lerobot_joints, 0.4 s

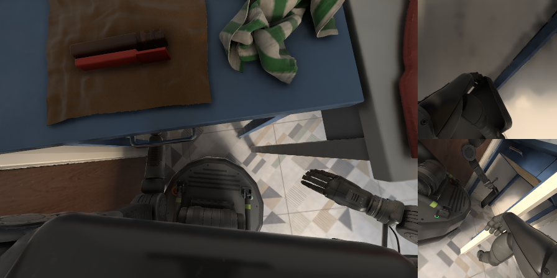R joints -8 111 -61 121 -131 -46 156, 200 -355 437, 8 19 -98, 38 90 21, 50, tips 15 14 124, 21 79 125, 4 79 125, -13 79 122, -27 82 110. L joints 16 -3 10 85 82 26 4, 555 356 335, 95 -2 -32, -3 -100 -1, 96, tips 16 26 116, 21 -117 117, 5 -115 120, -12 -115 118, -29 -110 98. Torso joints 5. Base. Head 5 55. Camera 302 5 971, 7 5 -100, 7 -100 -5
{"right_j1.pos": -8.3, "right_j2.pos": 111.3, "right_j3.pos": -60.9, "right_j4.pos": 121.0, "right_j5.pos": -131.3, "right_j6.pos": -45.8, "right_j7.pos": 155.5, "right_grip.pos": 52, "right_thumb_x.pos": 14.7, "right_thumb_y.pos": 14.1, "right_thumb_z.pos": 124.3, "right_index_x.pos": 21.1, "right_index_y.pos": 79.0, "right_index_z.pos": 125.2, "right_middle_x.pos": 4.1, "right_middle_y.pos": 79.2, "right_middle_z.pos": 125.4, "right_ring_x.pos": -12.5, "right_ring_y.pos": 79.4, "right_ring_z.pos": 121.8, "right_little_x.pos": -27.4, "right_little_y.pos": 81.6, "right_little_z.pos": 109.7, "left_j1.pos": 16.0, "left_j2.pos": -3.1, "left_j3.pos": 9.7, "left_j4.pos": 85.2, "left_j5.pos": 81.8, "left_j6.pos": 26.4, "left_j7.pos": 4.2, "left_grip.pos": 100, "left_thumb_x.pos": 16.0, "left_thumb_y.pos": 26.2, "left_thumb_z.pos": 116.3, "left_index_x.pos": 21.1, "left_index_y.pos": -116.8, "left_index_z.pos": 117.0, "left_middle_x.pos": 4.5, "left_middle_y.pos": -115.5, "left_middle_z.pos": 120.3, "left_ring_x.pos": -12.1, "left_ring_y.pos": -114.8, "left_ring_z.pos": 117.6, "left_little_x.pos": -28.5, "left_little_y.pos": -110.4, "left_little_z.pos": 98.1, "t1.pos": 5.2, "forward.pos": 0.0, "left.pos": 0.0, "turn_left.pos": 0.0, "pan.pos": 5.0, "tilt.pos": 54.9}

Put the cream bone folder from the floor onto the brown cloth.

{"right_j1.pos": -8.2, "right_j2.pos": 111.5, "right_j3.pos": -61.1, "right_j4.pos": 121.1, "right_j5.pos": -131.2, "right_j6.pos": -45.9, "right_j7.pos": 155.4, "right_grip.pos": 52, "right_thumb_x.pos": 14.7, "right_thumb_y.pos": 13.8, "right_thumb_z.pos": 124.3, "right_index_x.pos": 21.0, "right_index_y.pos": 79.1, "right_index_z.pos": 125.2, "right_middle_x.pos": 4.2, "right_middle_y.pos": 78.9, "right_middle_z.pos": 125.3, "right_ring_x.pos": -12.5, "right_ring_y.pos": 79.6, "right_ring_z.pos": 121.8, "right_little_x.pos": -27.3, "right_little_y.pos": 81.8, "right_little_z.pos": 109.6, "left_j1.pos": 19.7, "left_j2.pos": -0.8, "left_j3.pos": 7.1, "left_j4.pos": 81.6, "left_j5.pos": 84.5, "left_j6.pos": 32.2, "left_j7.pos": 4.5, "left_grip.pos": 100, "left_thumb_x.pos": 12.6, "left_thumb_y.pos": 9.1, "left_thumb_z.pos": 122.3, "left_index_x.pos": 20.9, "left_index_y.pos": -94.8, "left_index_z.pos": 124.0, "left_middle_x.pos": 5.0, "left_middle_y.pos": -101.8, "left_middle_z.pos": 122.4, "left_ring_x.pos": -11.5, "left_ring_y.pos": -102.8, "left_ring_z.pos": 121.3, "left_little_x.pos": -28.5, "left_little_y.pos": -110.5, "left_little_z.pos": 98.4, "t1.pos": 4.6, "forward.pos": 0.1, "left.pos": 0.1, "turn_left.pos": 0.0, "pan.pos": 5.0, "tilt.pos": 54.8}
